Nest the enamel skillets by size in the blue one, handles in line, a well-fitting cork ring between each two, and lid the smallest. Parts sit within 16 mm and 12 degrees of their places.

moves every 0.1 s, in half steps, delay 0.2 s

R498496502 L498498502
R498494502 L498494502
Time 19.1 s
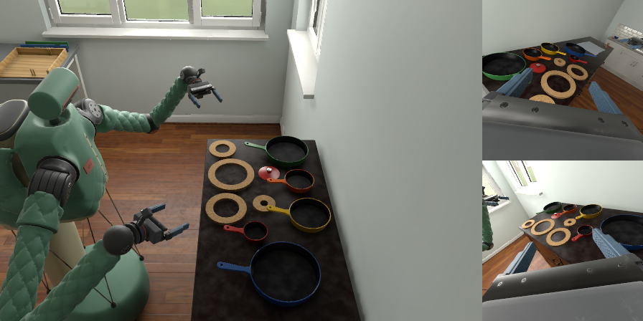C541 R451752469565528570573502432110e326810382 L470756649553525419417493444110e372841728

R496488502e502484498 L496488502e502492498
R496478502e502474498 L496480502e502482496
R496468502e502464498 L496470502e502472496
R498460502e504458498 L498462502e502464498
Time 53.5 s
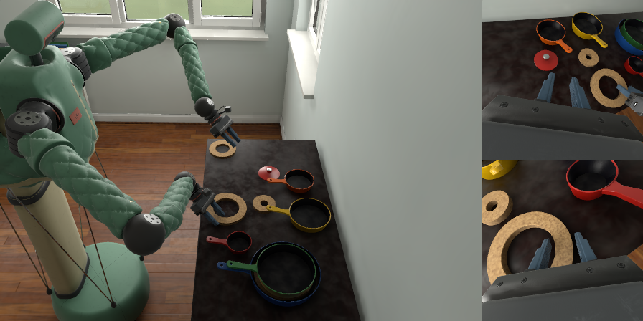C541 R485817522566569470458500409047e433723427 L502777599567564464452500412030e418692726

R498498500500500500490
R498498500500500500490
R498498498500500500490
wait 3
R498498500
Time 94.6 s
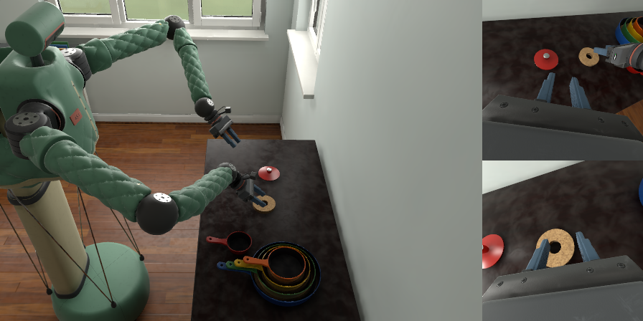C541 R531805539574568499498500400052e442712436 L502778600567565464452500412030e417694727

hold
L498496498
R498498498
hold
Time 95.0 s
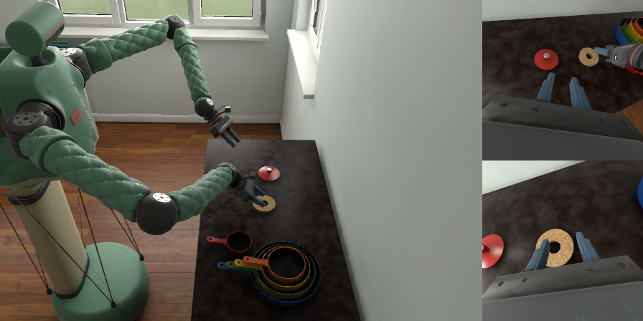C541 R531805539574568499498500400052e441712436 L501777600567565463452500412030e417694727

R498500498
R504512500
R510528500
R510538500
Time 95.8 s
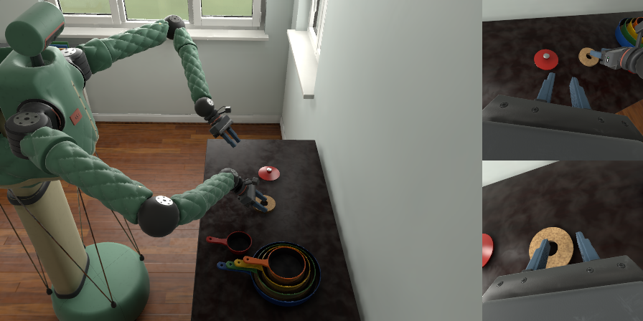C541 R533813538574568499498500400052e442717438 L502777600567565463452500412030e417694727

hold
hold
R498496498500500500460
R498496498500500500460
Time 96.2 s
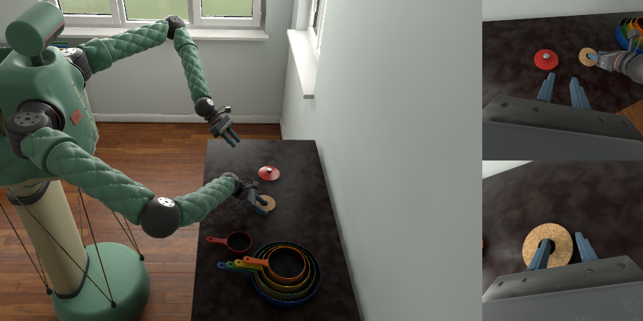C541 R534818539574568499498500400049e443720439 L502777600567565463452500412030e417694727

R498498498500500500490
R498498500500500500490
R498498500498500500490
hold
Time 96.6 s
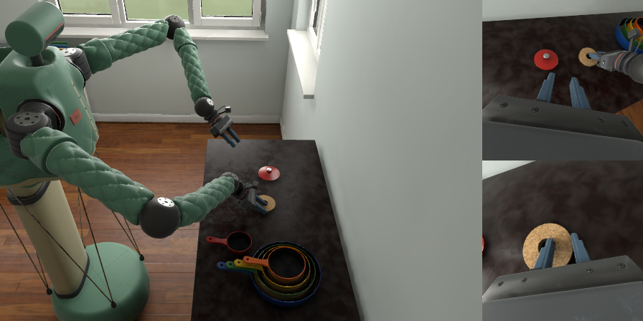C541 R534817538574568499498500400033e443720439 L502777600567565463452500412030e417694727

hold
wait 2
R498474498
R500450490e502472496
R505438464e491466478
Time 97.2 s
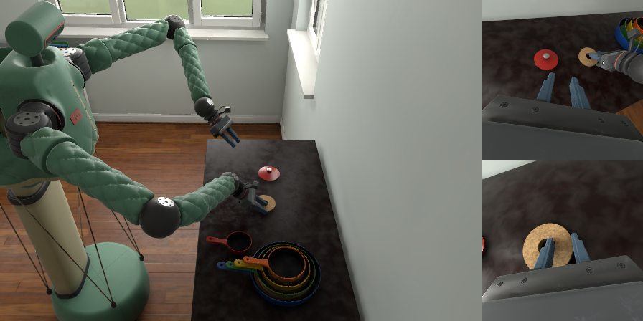C541 R534817539574568499498500400033e443720439 L502777600567565463452500412030e417694727

R510440434e476464457
R513448409e468470449
R516456395e464472447
R516462393e462476449
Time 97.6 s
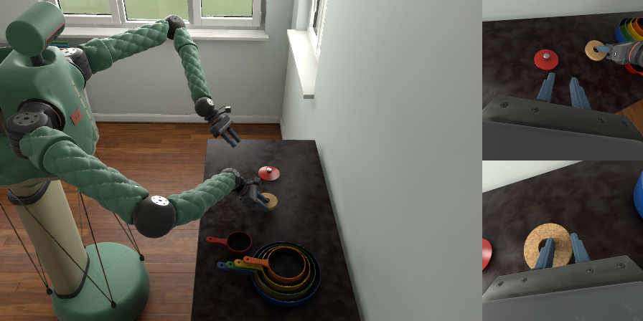C541 R535808533574568498498499400032e439712432 L502777600567565463452500412030e417694727

R516464399e462478453
R518462397e462480457
R516462395e465480461
R516462397e465480463
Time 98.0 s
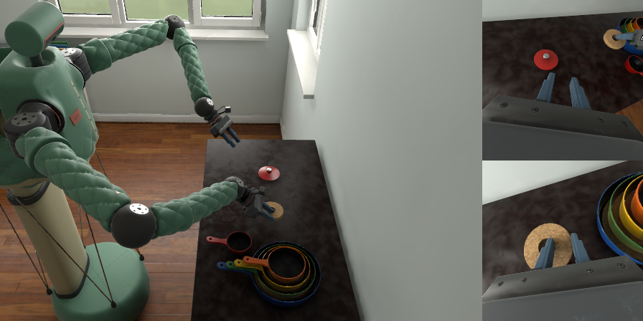C541 R539798509574568499499500400032e429705418 L502777599567565464452500412030e417694727

R514464397500502500500e465482469
R516460399e467478471
R516466399e473484477
R516470397e471488477
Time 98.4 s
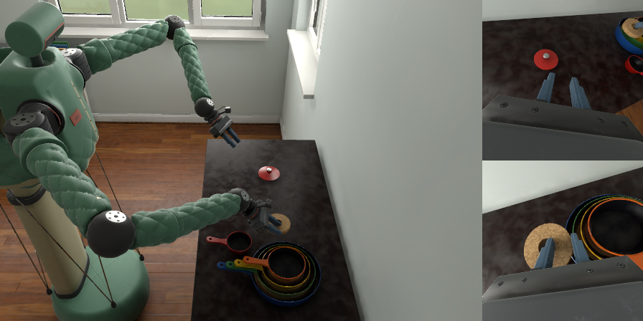C541 R543790486574568498498500400032e417699407 L502777599567565464452500412030e417694727

R516474401e477490483
R514496403e488500490
R515510415e498506498
R506528448e508514506
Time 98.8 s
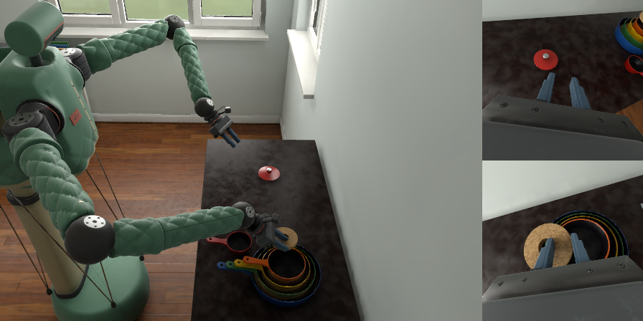C541 R547785463573568498498500400032e408696400 L502777599567565464452500412030e417694727

R501532480
R500516498
hold
R494496504
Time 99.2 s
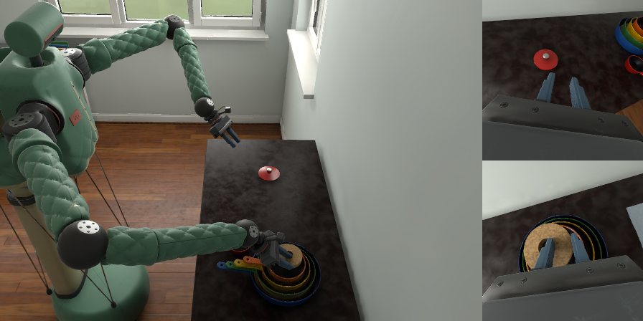C541 R549790450573568498498500400032e406697398 L502777599567565464452500412030e417694727

hold
hold
hold
R498498504
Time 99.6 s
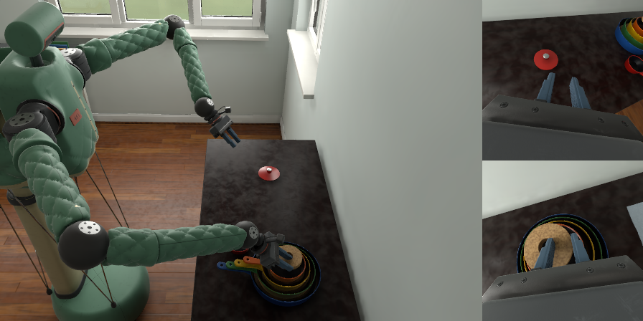C541 R549791450574568498498500400032e406698398 L502777599567565464452500412030e417694727

R498498506
hold
hold
hold
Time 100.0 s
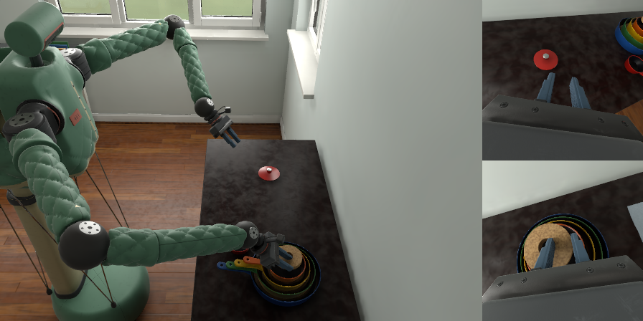C541 R549791450573568498498500400032e406698398 L502777599567565464452500412030e417694727

R496512500506504502500
R496530500510508504500
R496538502508506504500
R496540502504504502500e531518523
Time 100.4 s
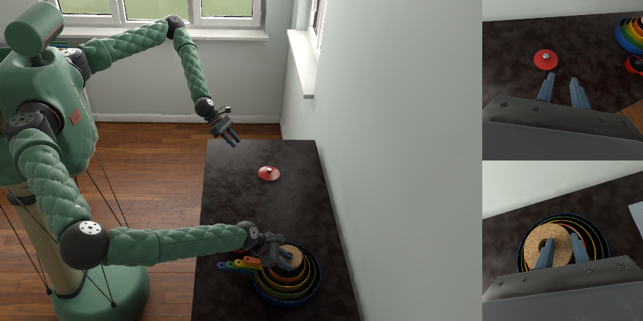C541 R549792450573568499496502400032e406699398 L502777599567565464452500412030e417694727

R496532500e525516519
R496520502
R496510502
hold
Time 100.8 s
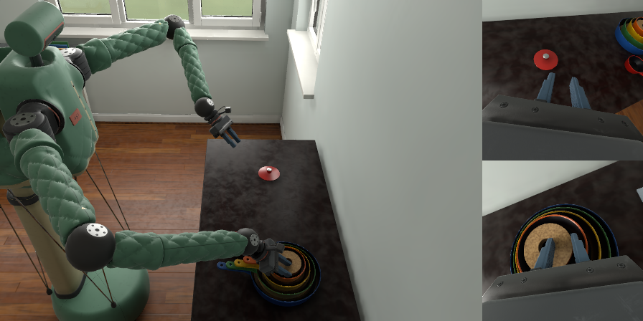C541 R549801450572570499493506400032e408702400 L502777599567565464452500412030e417694727

hold
hold
R498498502500500500510
R498498502500500500507
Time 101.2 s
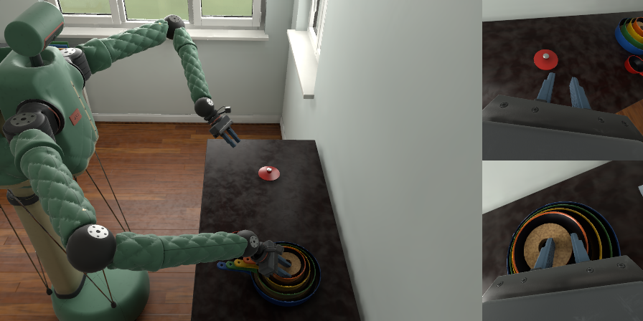C541 R549803450572569499493506400032e408704400 L502777599567565464452500412030e417694727

hold
hold
R496494502
R496472502
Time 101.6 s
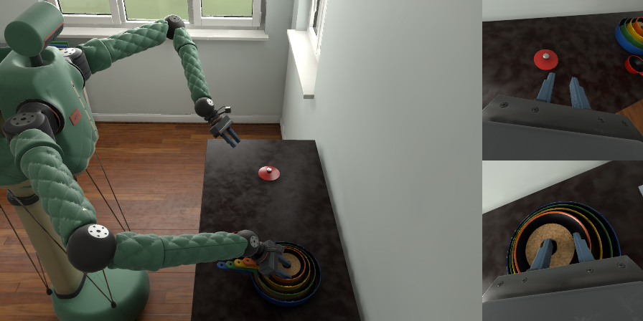C541 R549803450572570499493505400039e409704400 L502777599567565464452500412030e417694727

R496450502
R490438510498500500500e506472506 Le510502490
R479440523494500500500e508476506
R460458549490500500500e510486508
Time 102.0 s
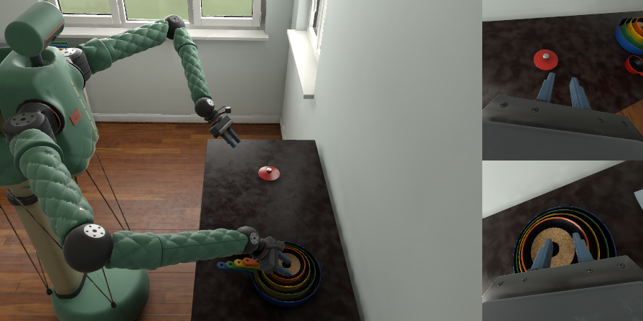C541 R548797450572570499493506400039e407702399 L502777599567565464452500412030e417694727

R443482572486502499500e516500511
R437500578484502499500e527510519
R437506580484500499491e529510521
R437506580484500499500e535512525
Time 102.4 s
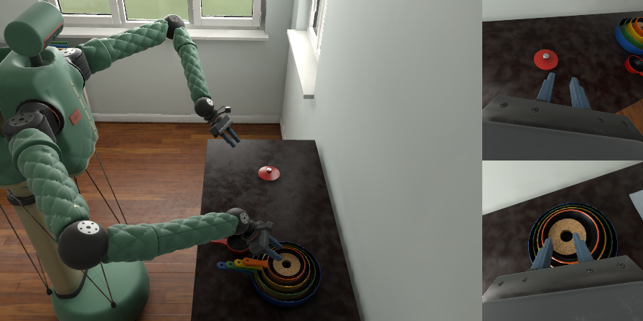C541 R539790462572569492492497400039e406698398 L501777599567565464452500412030e417694727

R435504580484502499500e539508531
R437504578484502499500e545508534
R435510580482500501500e554514542
R437512580484500501500e556512548
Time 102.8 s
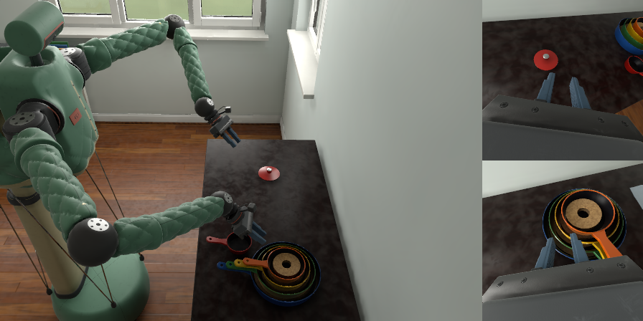C541 R526792479573567483491485402030e410699401 L502777599567565464452500412030e418693727

R437518578484500499500e558516552
R443532572486502499500e560522556
R450544562488502500500
R465550541490500500500
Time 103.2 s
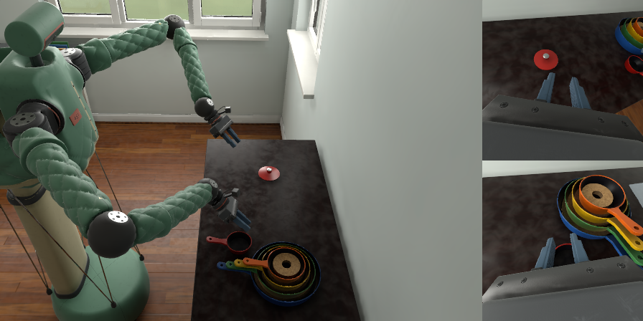C541 R512796496573564475491473404030e419701409 L502777599567565464452500412030e418694727

R483542519
R492526504
hold
hold
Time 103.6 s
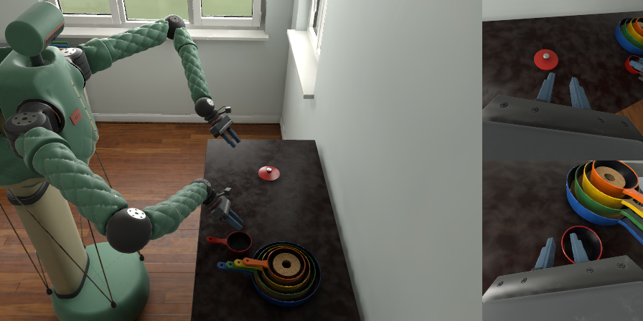C541 R506806504573562471491468406030e427707417 L502777600567565463452500412030e418694727

hold
R508510500
R518524497500502500489e519510521
R516530493
